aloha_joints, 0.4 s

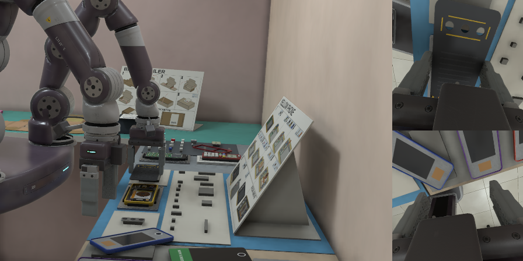R joints 7 8 7 125 0 39 -7, 354 -225 123, 0 0 -100, 0 -100 0, 94. L joints 14 11 13 134 -2 21 87, 313 257 58, 0 1 -100, 99 16 0, 75. Torso joints 665. Base. Camera 694 -1142 455, -17 97 -19, 98 18 5
[0.251, 0.197, 0.231, 2.337, -0.036, 0.375, 1.514, 0.80, 0.121, 0.142, 0.131, 2.190, -0.002, 0.680, -0.119, 1.00, 0.665, 0.000, 0.000, 0.000]

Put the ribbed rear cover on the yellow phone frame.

[-0.007, 0.236, 0.264, 2.319, -0.006, 0.323, 1.745, 0.78, 0.121, 0.142, 0.131, 2.190, 0.000, 0.680, -0.122, 1.00, 0.665, 0.000, 0.000, 0.000]
